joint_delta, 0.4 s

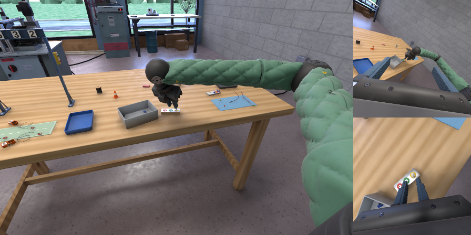R joints 93 55 -91 118 -113 103 115, 735 -319 59, 27 -39 -88, -82 -57 0, 22. L joints 40 42 -3 134 -84 63 17, 594 182 328, 37 -92 -11, -86 -38 35, 110. Torso joints 472. Camera 139 -39 449, 73 -37 -57, -45 -89 0

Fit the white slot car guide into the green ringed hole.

R486519494482473472467500
